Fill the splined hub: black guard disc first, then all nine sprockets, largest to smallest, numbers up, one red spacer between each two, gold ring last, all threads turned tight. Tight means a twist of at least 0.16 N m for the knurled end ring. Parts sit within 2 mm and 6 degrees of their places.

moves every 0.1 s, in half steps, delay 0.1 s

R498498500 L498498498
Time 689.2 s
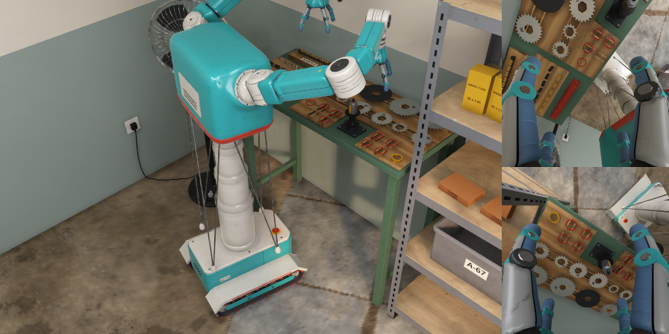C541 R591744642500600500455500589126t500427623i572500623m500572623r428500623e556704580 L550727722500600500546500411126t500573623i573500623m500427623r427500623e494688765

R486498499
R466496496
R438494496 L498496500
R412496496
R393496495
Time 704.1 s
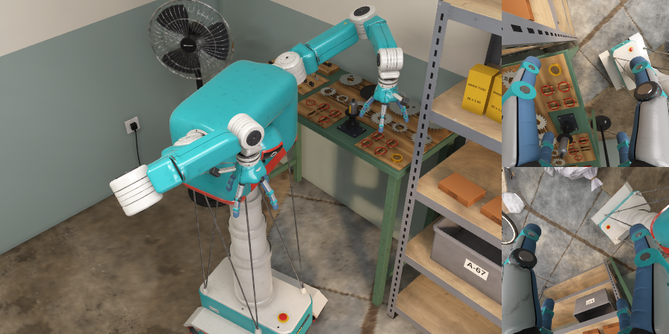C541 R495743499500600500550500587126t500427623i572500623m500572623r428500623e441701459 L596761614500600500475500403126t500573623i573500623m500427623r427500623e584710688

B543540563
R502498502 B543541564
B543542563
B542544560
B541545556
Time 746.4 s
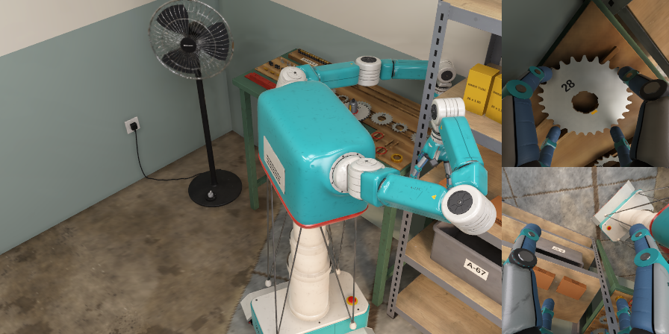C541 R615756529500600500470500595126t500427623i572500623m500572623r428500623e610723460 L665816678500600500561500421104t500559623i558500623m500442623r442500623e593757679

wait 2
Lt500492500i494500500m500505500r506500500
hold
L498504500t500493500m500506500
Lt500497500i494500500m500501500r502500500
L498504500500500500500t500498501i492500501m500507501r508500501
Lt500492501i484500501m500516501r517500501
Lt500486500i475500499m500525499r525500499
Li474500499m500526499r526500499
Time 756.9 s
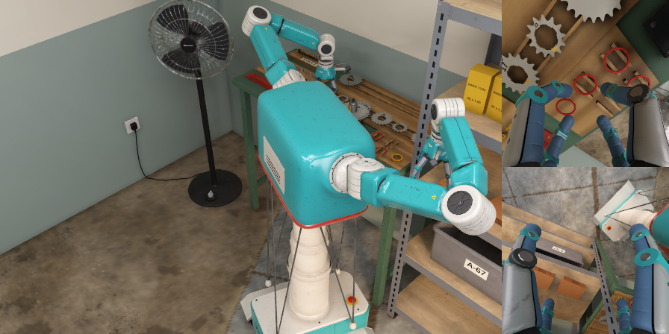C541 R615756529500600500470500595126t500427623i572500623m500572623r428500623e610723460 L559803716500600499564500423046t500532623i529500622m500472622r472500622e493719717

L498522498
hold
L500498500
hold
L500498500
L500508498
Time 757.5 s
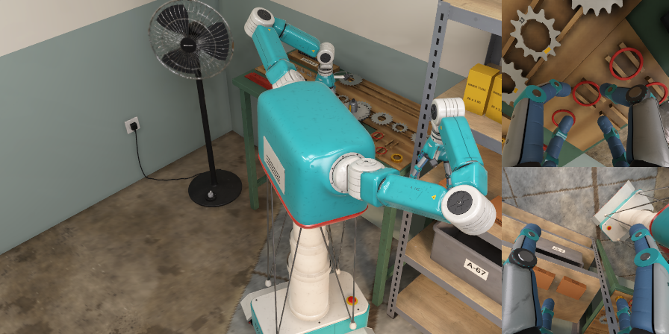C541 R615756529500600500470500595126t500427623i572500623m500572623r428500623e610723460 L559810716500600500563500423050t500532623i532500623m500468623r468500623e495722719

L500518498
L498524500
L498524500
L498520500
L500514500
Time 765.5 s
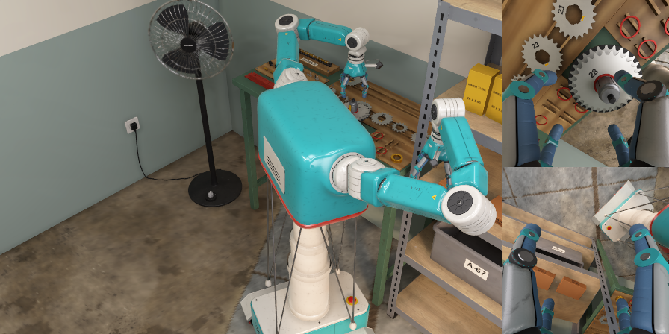C541 R615756529500600500469500595126t500427623i572500623m500572623r428500623e610723460 L583781689500600500560500420092t500553624i552500623m500447623r447500623e521733727

L513498605500512500500
L513498605502514500500
L513500605502514500500
L513500605500516500500
L513500605500516500500
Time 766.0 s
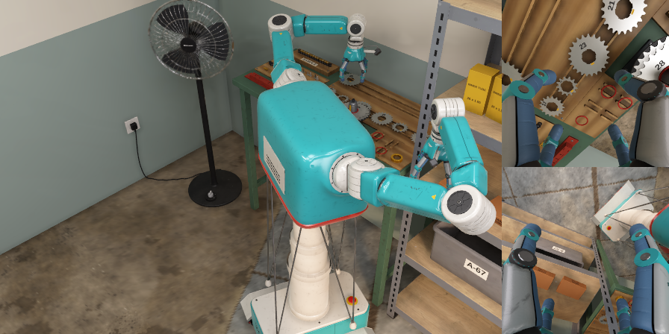C541 R615756529500600500470500595126t500427623i572500623m500572623r428500623e610723460 L587781717500600499551500414092t500553624i553500623m500447623r447500623e515733726

L513502603502516500500
L513508603502514500500e524512502
L511514604502514500500
L513524599502514500500
L512536595500514500500
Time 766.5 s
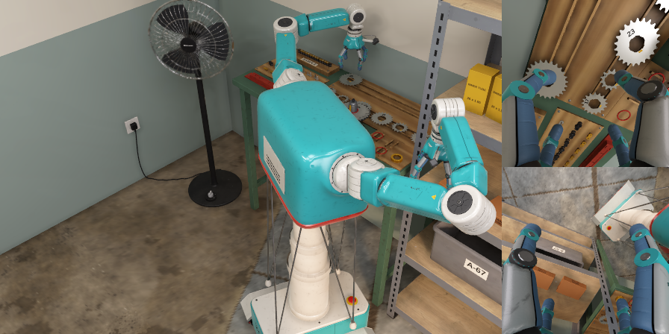C541 R615756529500600500470500595126t500427623i572500623m500572623r428500623e610723460 L591784745500600499538500408092t500553624i553500623m500447623r447500623e521737727

L510552586500512500500
L507568574502510500500
L505580552502508498500
L502580530502506498500
L499564512502504500500
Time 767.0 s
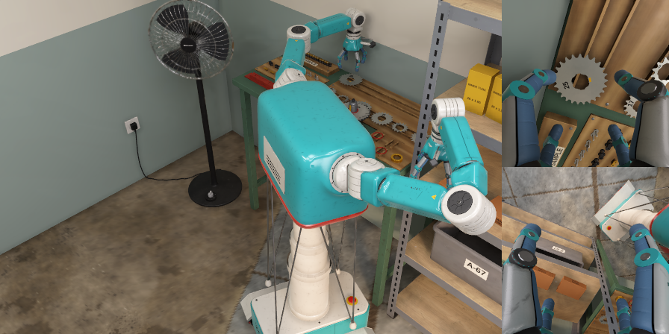C541 R615756529500600500470500595126t500427623i572500623m500572623r428500623e610723460 L594800766500600499529499404092t500553624i553500623m500447623r447500623e533746727

L498544502
L500520500
hold
hold
hold
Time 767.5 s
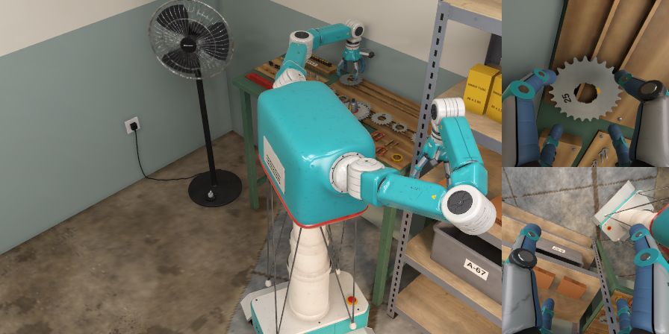C541 R615756529500600500470500595126t500427623i572500623m500572623r428500623e610723460 L594810768500600500527500404092t500553624i553500623m500447623r447500623e535751727

hold
L500506498500498500500
L500516498
L500522500500498500500
L500522500
L500520498500498500500
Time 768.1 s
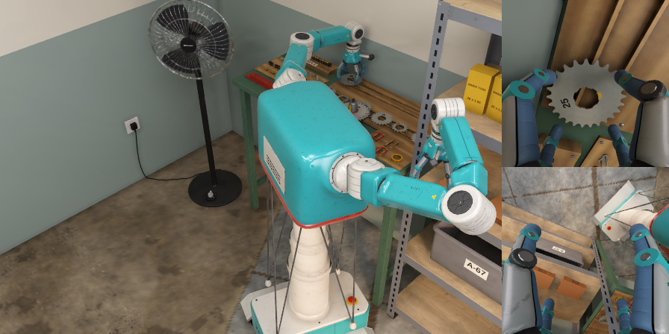C541 R615756529500600500469500595126t500427623i572500623m500572623r428500623e610723460 L595815768500600500528500404092t500553624i553500623m500447623r447500623e535753727

L498514500
L498506500
hold
Lt500495500i496500500m500504500r504500500
Lt500494500i495500500r505500500
Lm500505500
L498506500i495500500m500505500r506500500
Lt500502500i495500500m500505500r501500500
Li499500500m500501500
Lt500496500i491500500m500509500r509500500
Lt500489499i483500499m500517499r518500499
Lt500485498i476500497m500524497r525500497
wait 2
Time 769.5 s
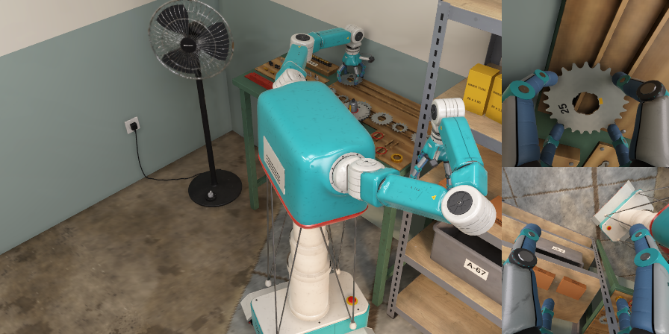C541 R615756528500600500470500595126t500427623i572500623m500572623r428500623e610723460 L595816768500600500529500404087t500550623i551500623m500449623r448500623e535754727

L498508500r525500498
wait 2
L498492500
L498474500
L500450500
L500434498
L500440498
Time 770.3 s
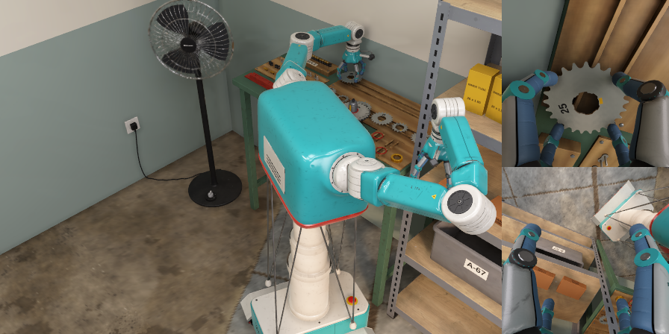C541 R615756529500600500470500595126t500427623i572500623m500572623r428500623e610723460 L595810768500600500529500404087t500550623i551500623m500449623r448500623e535750727

L498456500
L498476500
hold
hold
hold
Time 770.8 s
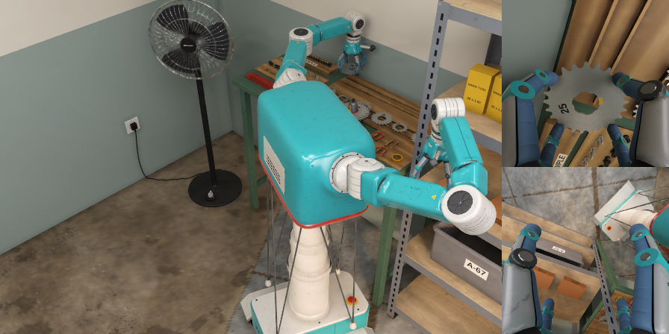C541 R615756529500600500469500595126t500427623i572500623m500572623r428500623e610723460 L594803768500600500529500404087t500550623i551500623m500449623r448500623e534748727

B496500500
B483500500
B470500500
B465500500
B470500500
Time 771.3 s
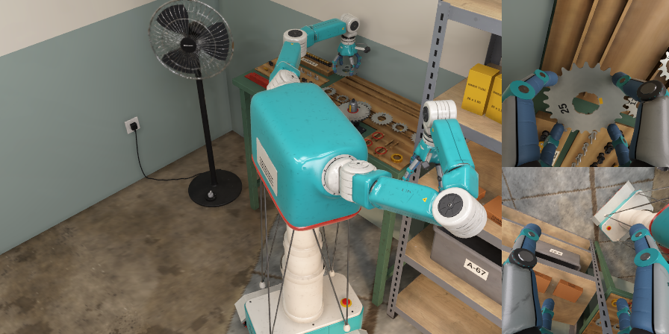C541 R604756525500600500470500595126t500427623i572500623m500572623r428500623e599723456 L584802764500600500529500404087t500550623i551500623m500449623r448500623e524748724

B482500500
hold
hold
hold
hold
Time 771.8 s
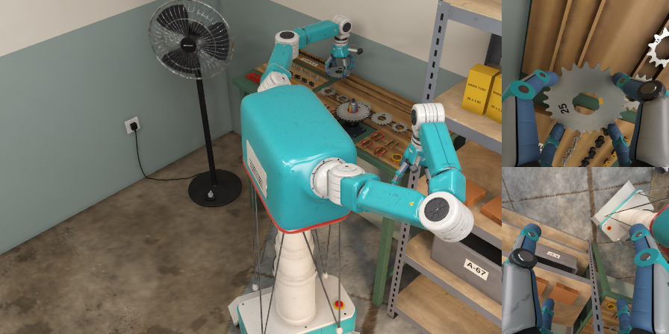C541 R601757524500600500470500595126t500427623i572500623m500572623r428500623e595723455 L580803763500600500529500404087t500550623i551500623m500449623r448500623e520748722

hold
hold
hold
hold
L498478496
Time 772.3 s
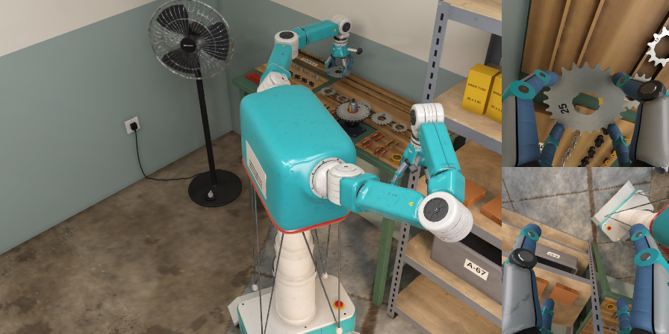C541 R600756524500600500469500595126t500427623i572500623m500572623r428500623e595723455 L580803763500600500529500404087t500550623i551500623m500449623r448500623e520748722

L499460492
L500438476
L499428458500502500500
L499430432500508500500
L500442414500514500500
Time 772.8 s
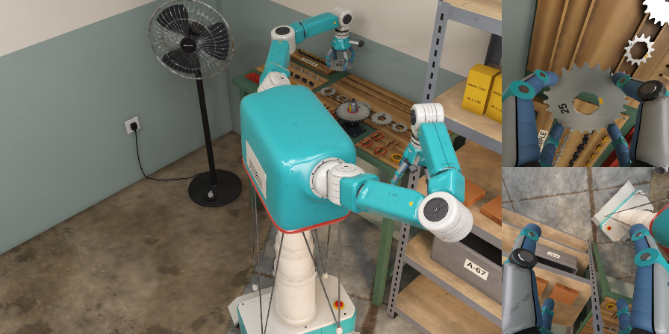C541 R600756524500600500470500595126t500427623i572500623m500572623r428500623e595723455 L580790757500600500528500404087t500550623i551500623m500449623r448500623e517743722

L501458400500520500500
L503470396498522500500
L503480392498524500500
L501488392500524500500
L501494392500526500500
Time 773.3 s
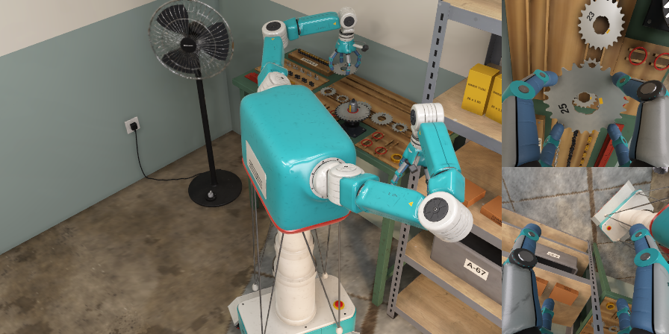C541 R600756524500600500470500595126t500427623i572500623m500572623r428500623e595723455 L581781726500600501506501400087t500550623i551500623m500449623r448500623e509737723

L503496392498528500500
L503498392498528500500
L503498392498526500500
L503496394498526500500
L503496400500524500500e538506497
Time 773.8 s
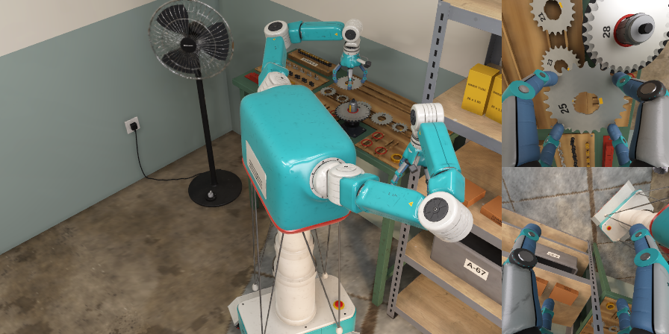C541 R600756524500600500469500595126t500427623i572500623m500572623r428500623e595723455 L581781698500600500481500402087t500550623i551500623m500449623r448500623e514738722

L502498416500522500500e538502495
L500498434498520500500
L499498452498514500500
L499498462500510500500
L500500470
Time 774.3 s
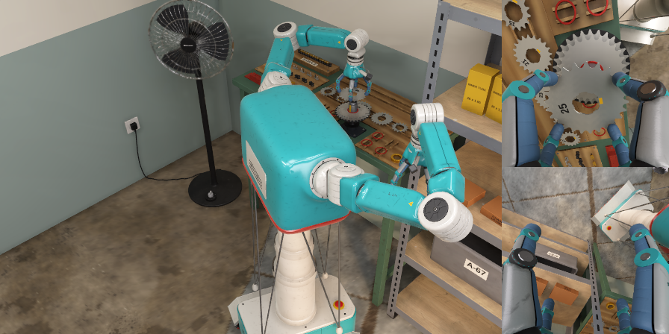C541 R600756524500600500469500595126t500427623i572500623m500572623r428500623e595723455 L582781682500600500467500406087t500550623i551500623m500449623r448500623e521739721

L500504474
L499512484
L499516492
L500510496
L498502498
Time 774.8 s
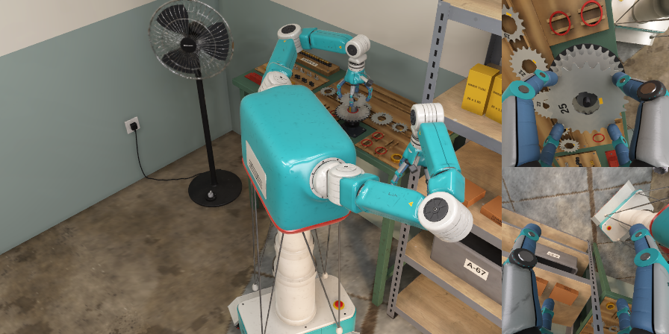C541 R600756524500600500470500595126t500427623i572500623m500572623r428500623e595723455 L582784677500600500466500406087t500550623i551500623m500449623r448500623e525741721

hold
hold
hold
L500502500
L498506500500498498500
L498508500
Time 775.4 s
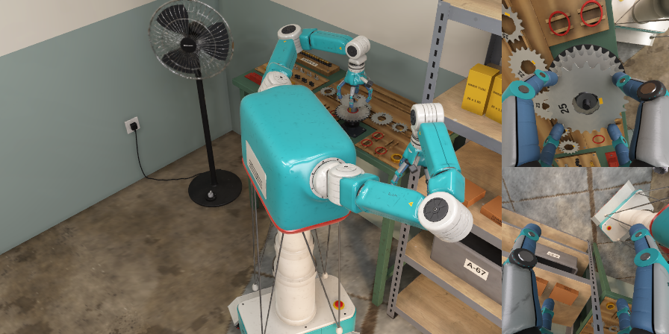C541 R600756524500600500470500595126t500427623i572500623m500572623r428500623e595723455 L582785677500600500466500406087t500550623i551500623m500449623r448500623e525741721

L498508500
L500510498
L500508498
L498508500
L498510500
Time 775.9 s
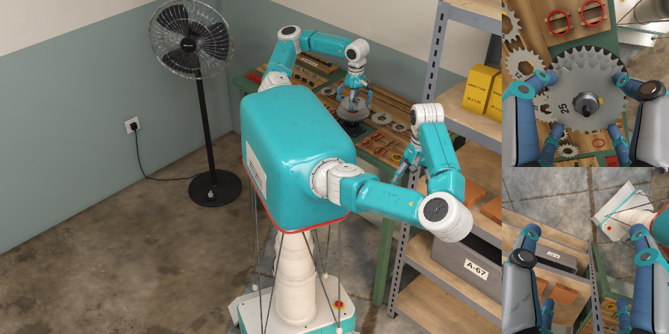C541 R600756524500600500470500595126t500427623i572500623m500572623r428500623e595723455 L582788677500600500466500406087t500550623i551500623m500449623r448500623e524743721

L500514500
L500510500
L500508500
L500508500
L500508500
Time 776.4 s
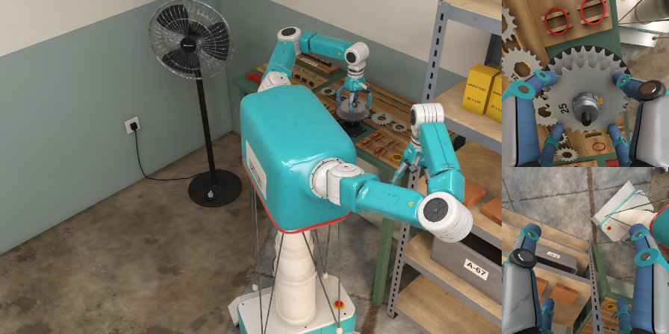C541 R600756524500600500470500595126t500427623i572500623m500572623r428500623e595723455 L582792677500600500466500406087t500550623i551500623m500449623r448500623e524744721

L500508500
L500510500
L500510500
L500508500
L500508500
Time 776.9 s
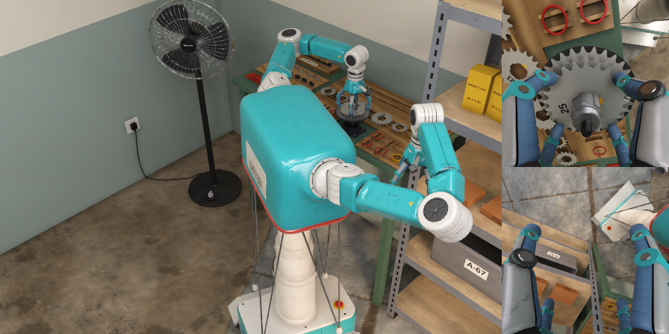C541 R600756524500600500469500595126t500427623i572500623m500572623r428500623e595723455 L582795677500600500466500406087t500550623i551500623m500449623r448500623e524745721

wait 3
Lt500488499i479500498m500521498r521500498
L500500500500500500500t500496500i491500500m500509500r510500500
Lt500504500i502500500m500498500r499500500
Lt500507500i506500500m500494500r495500500
Lt500508500i507500500m500493500r494500500
Lt500507500i508500500m500492500r494500500
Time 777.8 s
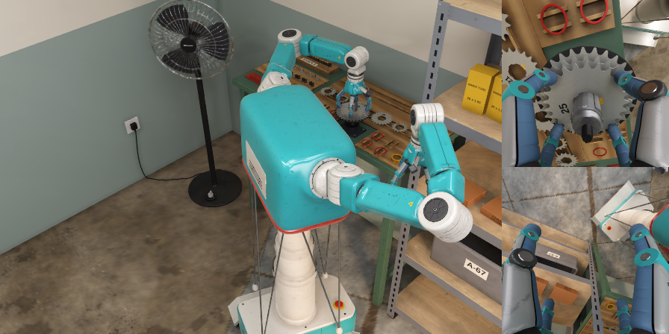C541 R600756524500600500470500595126t500427623i572500623m500572623r428500623e595723455 L582796677500600500466500406096t500555623i555500623m500445623r446500623e524746721

Lt500505500i503500500m500496500r495500500
Lm500499500
Lt500499500i499500500m500501500
Lt500496500
L498486498t500487500i490500500m500509500r509500500
L498468498i487500500m500512500r512500500
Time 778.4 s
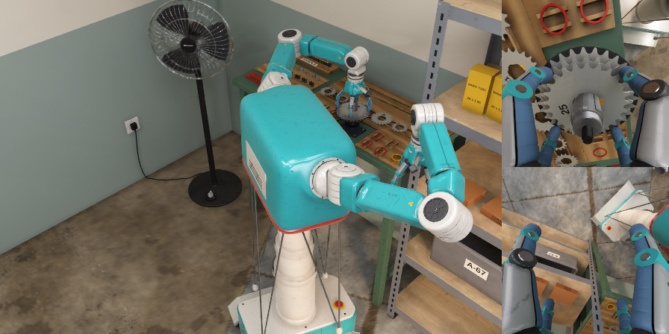C541 R600756524500600500470500595126t500427623i572500623m500572623r428500623e595723455 L582796677500600500466500406102t500558623i557500623m500442623r441500623e524746721

L494444504t500491500i487500500m500512500r512500500
L489428513500498500500t500495500i488500500m500512500r512500500
L474436534i488500500m500512500r512500500
L456464561500496500500t500496500i488500500m500512500r512500500
L441488580t500494500i488500500m500512500r512500500
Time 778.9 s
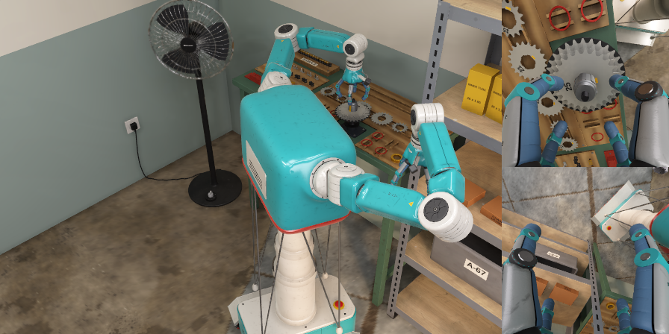C541 R600756524500600500470500595126t500427623i572500623m500572623r428500623e595723455 L579783680500600500467500406074t500545623i541500623m500458623r457500623e520739722

L437496584500496500500t500489500i489500500m500512500r512500500
L437498584500494500500t500488500i495500500m500505500r507500500
L439498582500494500500t500488500i495500500m500505500r505500500
L439504584500496502500t500497499i495500499m500505499r505500499
L439510582500496502500t500493498i486500496m500514496r514500496
